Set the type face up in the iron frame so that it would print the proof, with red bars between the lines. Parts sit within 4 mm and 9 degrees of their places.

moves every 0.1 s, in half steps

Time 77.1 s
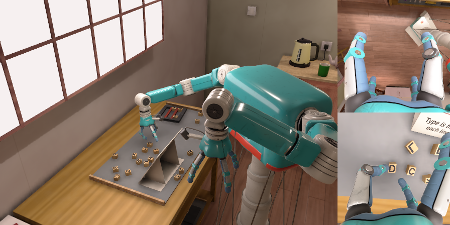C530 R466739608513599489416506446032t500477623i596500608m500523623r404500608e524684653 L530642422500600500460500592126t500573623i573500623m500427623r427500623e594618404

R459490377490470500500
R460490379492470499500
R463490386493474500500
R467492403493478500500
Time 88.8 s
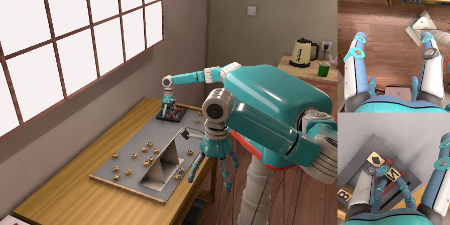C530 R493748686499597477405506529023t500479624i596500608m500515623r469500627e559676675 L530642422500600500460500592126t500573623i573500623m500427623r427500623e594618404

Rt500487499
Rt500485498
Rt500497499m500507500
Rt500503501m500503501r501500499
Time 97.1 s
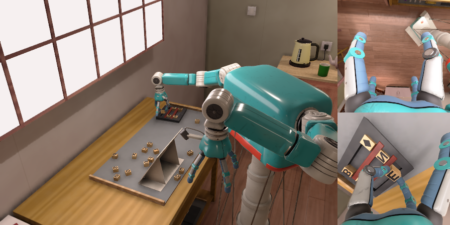C530 R483741690512599496406512532022t500481622i596500608m500517623r402500606e546681670 L530642422500600500460500592126t500573623i573500623m500427623r427500623e594618404

R498496501
hold
hold
R500502500
R500506500501500502500
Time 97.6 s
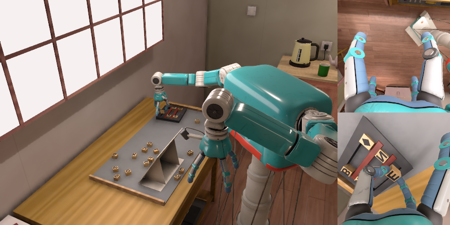C530 R483742690512599497406512532022t500481622i596500608m500517623r402500606e545681669 L530642422500600500460500592126t500573623i573500623m500427623r427500623e594618404

R500508500501500504500
R501508502
R501510502501498502500
R500514500
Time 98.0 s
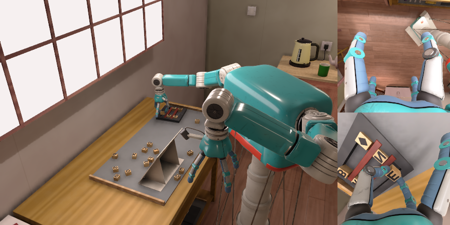C530 R483744690510600498405510531022t500481622i596500608m500517623r402500606e546682669 L530642422500600500460500592126t500573623i573500623m500427623r427500623e594618404

R500514500500500500500
R500510500
R500506500
R498502501
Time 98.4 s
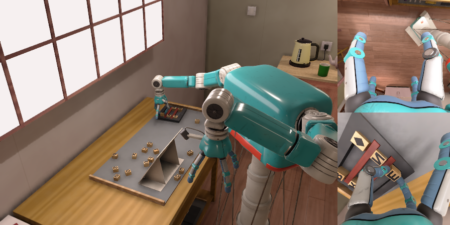C530 R483747690510599497406510531022t500481622i596500608m500517623r402500606e545683668 L530642422500600500460500592126t500573623i573500623m500427623r427500623e594618404

R500500500501500504500
R502500499503500508500
R505502497503500510500
R505500497504500512500
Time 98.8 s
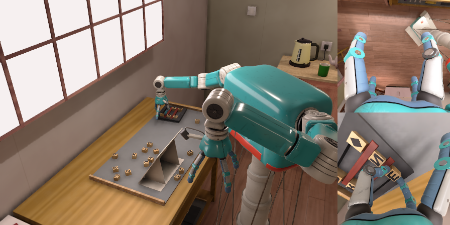C530 R483748689504600499405504531022t500481622i596500608m500517623r402500606e549684669 L530642422500600500460500592126t500573623i573500623m500427623r427500623e594618404

R506500498504500512500
R504498499503500510500
R503498500
hold
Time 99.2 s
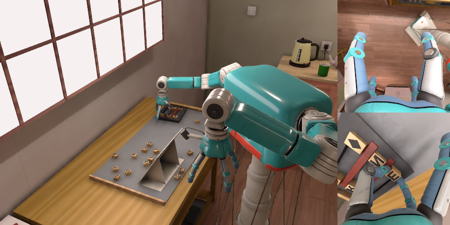C530 R483748689498600501405498531022t500481622i596500608m500517623r402500606e554685670 L530642422500600500460500592126t500573623i573500623m500427623r427500623e594618404

hold
hold
Rt500496500m500506500
Rt500493500m500509500
Rt500491500m500509499
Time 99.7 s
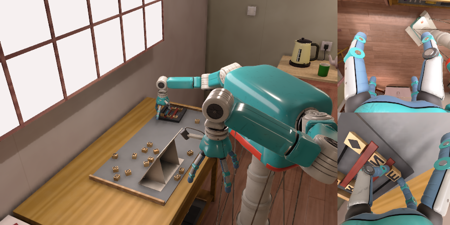C530 R483748689498600501405498531029t500478622i596500608m500521623r402500606e554685670 L530642422500600500460500592126t500573623i573500623m500427623r427500623e594618404

Rt500496500m500506500
Rt500501500m500501500
Rt500505501m500498501
hold
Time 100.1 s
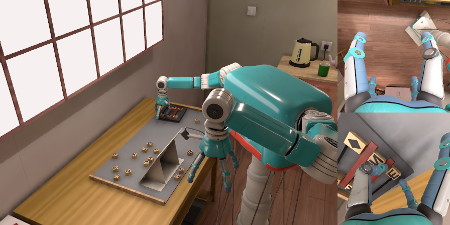C530 R483748689498600501405498531036t500476623i596500608m500525623r402500606e554685670 L530642422500600500460500592126t500573623i573500623m500427623r427500623e594618404

Rt500501501m500498500
Rt500499500
hold
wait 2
R500490500
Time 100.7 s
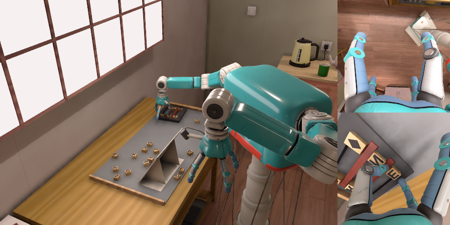C530 R483748689498600501405498531033t500477623i596500608m500523623r402500606e554685670 L530642422500600500460500592126t500573623i573500623m500427623r427500623e594618404

R499482498
R499482491
R497488478500496500500
R486492446500490500500
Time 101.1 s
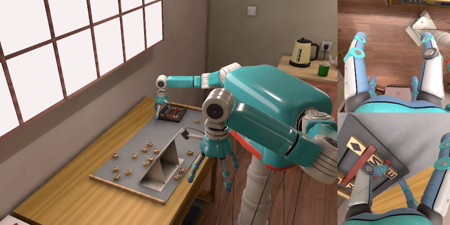C530 R482745685498600501404498529033t500477623i596500608m500523623r402500606e554684670 L530642422500600500460500592126t500573623i573500623m500427623r427500623e594618404

R476496414502486499500
R469496392502482499500
R467496381499480498500
R466496377499478498500
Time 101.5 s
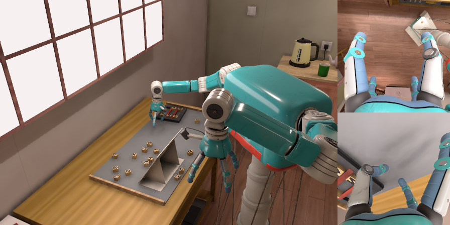C530 R475744661499600501401499516033t500477623i596500608m500523623r402500606e549688666 L530642422500600500460500592126t500573623i573500623m500427623r427500623e594618404

R466496377500478500500
R466496374500480500500
R466494377499480498500
R466494377499478498500
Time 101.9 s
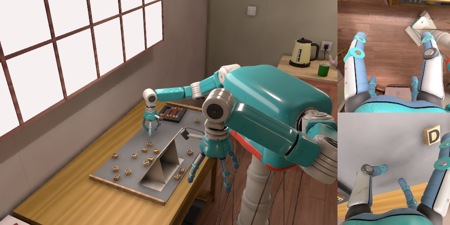C530 R467744634499600501400499499033t500477623i596500608m500523623r402500606e538693658 L530642422500600500460500592126t500573623i573500623m500427623r427500623e594618404

R466496377498478501500
R467496378498480501500
R466496377499480498500
R466496377499480498500
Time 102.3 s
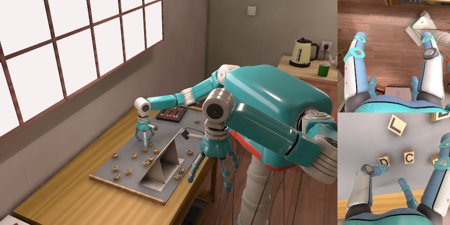C530 R459744606500600501401500484033t500477623i596500608m500523623r402500606e525696643 L530642422500600500460500592126t500573623i573500623m500427623r427500623e594618404

R466496377500478500500
R467494378500478500500
R469494377499480498500
R469496377497480500500
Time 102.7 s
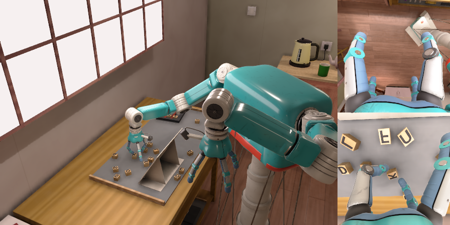C530 R452743579501600501405501468033t500477623i596500608m500523623r402500606e512695623 L530642422500600500460500592126t500573623i573500623m500427623r427500623e594618404

R467496378498480501500
R470494386500480500500
R475494403500484500500
R483496436498490501500
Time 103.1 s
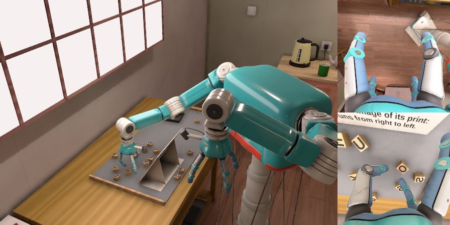C530 R445743556501600501410501456033t500477623i596500608m500523623r402500606e503689601 L530642422500600500460500592126t500573623i573500623m500427623r427500623e594618404

R494496467498494501500
R497496490
R500496497
hold
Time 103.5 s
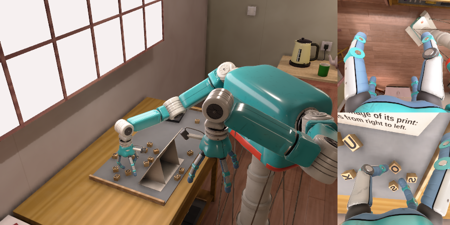C530 R445742553500600500411500454033t500477623i596500608m500523623r402500606e502687596 L530642422500600500460500592126t500573623i573500623m500427623r427500623e594618404

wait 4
R501496502
hold
hold
R500504500
R497512500500498500500
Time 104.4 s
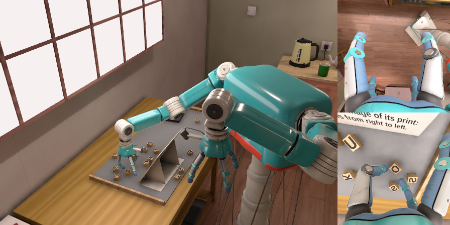C530 R445743553500600500411500454033t500477623i596500608m500523623r402500606e503687596 L530642422500600501460500592126t500573623i573500623m500427623r427500623e594618404

R496520498
R495526496
R499524498
R502518499
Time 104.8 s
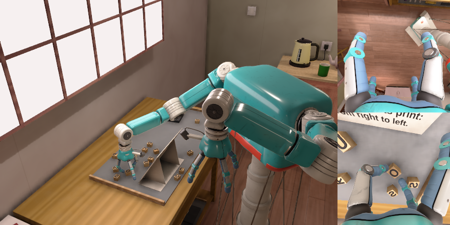C530 R443749553501600500412501453033t500477623i596500608m500523623r402500606e503687593 L530642422500600501460500592126t500573623i573500623m500427623r427500623e594618404

R503512500
R501504502
R501500502
hold
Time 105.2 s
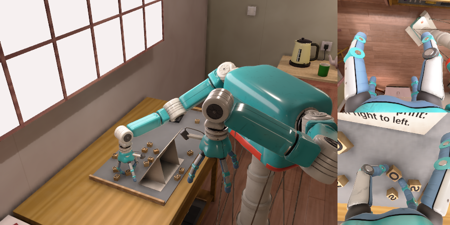C530 R444751553501600500412501453033t500477623i596500608m500523623r402500606e503688593 L530642422500600501460500592126t500573623i573500623m500427623r427500623e594618404

hold
Rt500505500m500493500
hold
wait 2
Rt500502500m500495499
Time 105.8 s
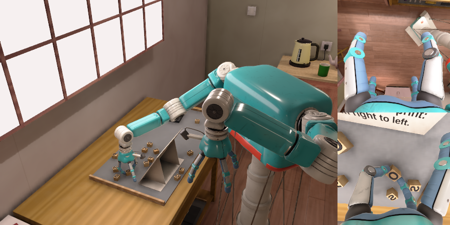C530 R444751552500600500412501453025t500481623i596500608m500519624r402500606e503688593 L530642422500600501460500592126t500573623i573500623m500427623r427500623e594618404

Rm500493498
Rt500504499m500492497
Rm500491497
Rt500505497m500491496
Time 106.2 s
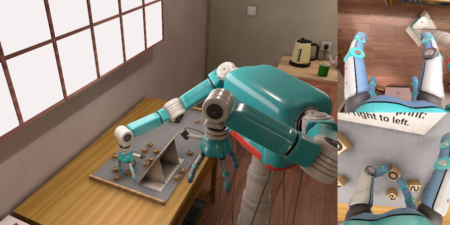C530 R444751552500600500412500453023t500481624i596500608m500517624r402500606e503688593 L530642422500600501460500592126t500573623i573500623m500427623r427500623e594618404

Rt500506497
hold
hold
R500490500
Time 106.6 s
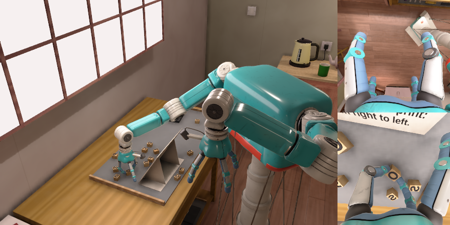C530 R444751553501600500412501453023t500481623i596500608m500517624r402500606e503688593 L530642422500600501460500592126t500573623i573500623m500427623r427500623e594618404

R501478502
R502462503
R507454510
R517462534501504502500
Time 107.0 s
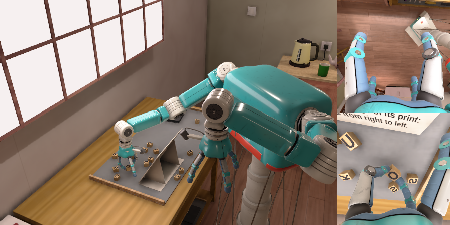C530 R444743554500600500411500454023t500481623i596500608m500517624r402500606e503687596 L530642422500600501460500592126t500573623i573500623m500427623r427500623e594618404

R528476563501510502500
R540488590500514503500
R550494607500516503500
R553498615501518502500
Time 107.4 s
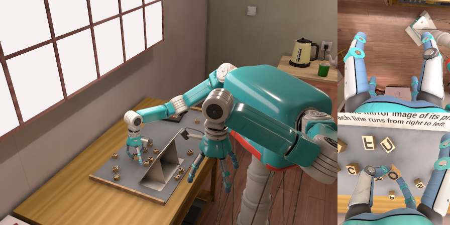C530 R452741571498600501407499462023t500481623i596500608m500517624r402500606e509695616 L530642422501600501460500592126t500573623i573500623m500427623r427500623e594618404

R554496616501518502500
R554496616500518503500
R554498616500518503500
R554498616501518502500
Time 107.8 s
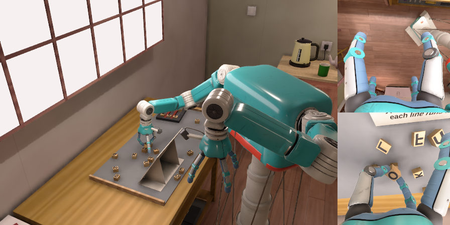C530 R464741597496600501403497475022t500481623i596500608m500517624r402500606e524698639 L530642422501600501460500592126t500573623i573500623m500427623r427500623e594618404

R553496615501520502500
R551496616500520503500
R552498618500518503500
R554498616501518502500
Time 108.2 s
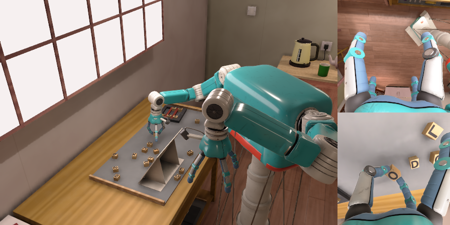C530 R477741626494600502401495492022t500481623i596500608m500517624r402500606e541696657 L530642422501600501460500592126t500573623i573500623m500427623r427500623e594618404

R554498616501518502500
R553498615500518503500
R553498615500518503500
R554498616502518503500
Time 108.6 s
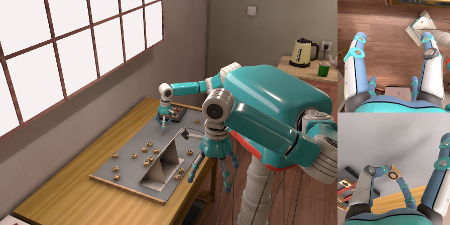C530 R488741652493600502400493505022t500481623i596500608m500517624r402500606e560690668 L530642422501600501460500592126t500573623i573500623m500427623r427500623e594618404

R554498616501518504500
R554498616500518503500
R553498615500518503500
R552498618500518503500
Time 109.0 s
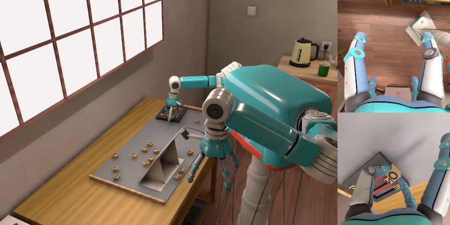C530 R500741678491600503402490519022t500481623i596500608m500517624r402500606e576684673 L530642422500600501460500592126t500573623i573500623m500427623r427500623e594618404

R553498615500518503500
R550496604500518503500
R543498592501516502500
R527498562501510502500
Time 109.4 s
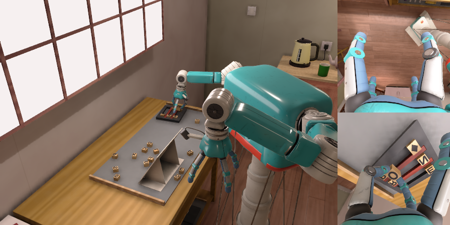C530 R510741699489599504406489531022t500481623i596500608m500517624r402500606e584681674 L530642422500600500460500592126t500573623i573500623m500427623r427500623e594618404

R515498531
R505498511
hold
hold
hold
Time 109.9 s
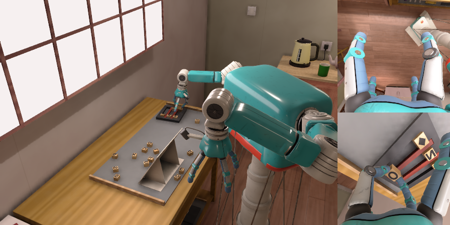C530 R511741702489599504406488532022t500481623i596500608m500517624r402500606e584680674 L530642422500600500460500592126t500573623i573500623m500427623r427500623e594618404

hold
R500498500500502500500
R499498498
hold
hold
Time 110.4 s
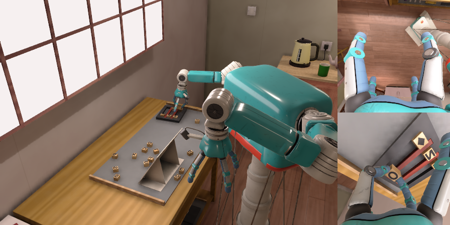C530 R510741701489599504406488532022t500481623i596500608m500517624r402500606e584680674 L530642422500600500460500592126t500573623i573500623m500427623r427500623e594618404

hold
R500502500500498500500
R501506502497498500500
R500506503497498500500
R500508503497498500500
